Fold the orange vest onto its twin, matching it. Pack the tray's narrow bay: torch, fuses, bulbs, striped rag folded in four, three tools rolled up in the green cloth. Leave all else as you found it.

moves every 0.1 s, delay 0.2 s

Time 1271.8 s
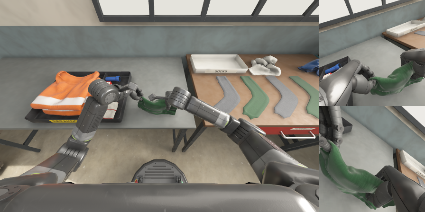C555 R508626336493600500501500600008t514524624i520551626m505545625r488550620l473561609e582603285 L471610335538592503496505400000t515455622i521442626m504448624r487450622l473448610e409616265 E500552

R501487501500497500500 L501488497500497500500
R501488501500497500500 L501489496500497500500
R501488501500497500500t503523494 L501488497
R501488500500497500500 L502488497500498500500
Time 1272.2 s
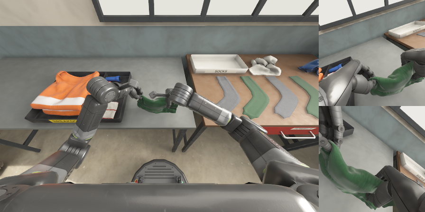C555 R508622337493600499497500600008t514524624i520551626m505545625r488550620l473561609e583601286 L472607335538593505500505400000t515455622i521442626m504448624r487450622l473448610e410616267 E500552

R501487500501497500500 L502488497500497500500
R501487500501497500500 L502488496500497500500
R500488500500497500500 L501488497500497500500
R500489501500497500500 L501489497
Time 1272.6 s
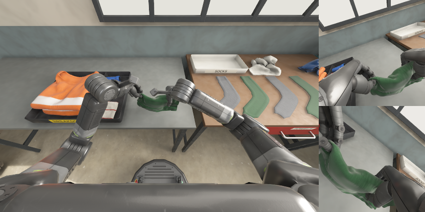C555 R509618337493600500493500600008t514524624i520551626m505545625r488550620l473561609e583599288 L472602334537593506503505400000t515455622i521442626m504448624r487450622l473448610e411615270 E500552

R500490501e502493504 L501491497500498500500
R501492500500498500500 L500493498
R501494499 L500494498500499500500
hold
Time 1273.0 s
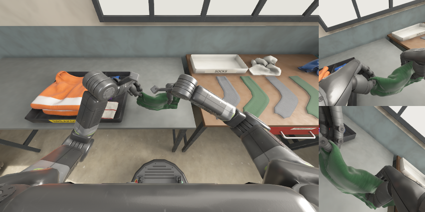C555 R509614338493600500489500599008t514524624i520550626m505545625r488550620l473561609e584597290 L472599333537593507506505400000t515455622i521442626m504448624r487450622l473448610e413613273 E500552

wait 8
R500498498
hold
hold
hold
hold
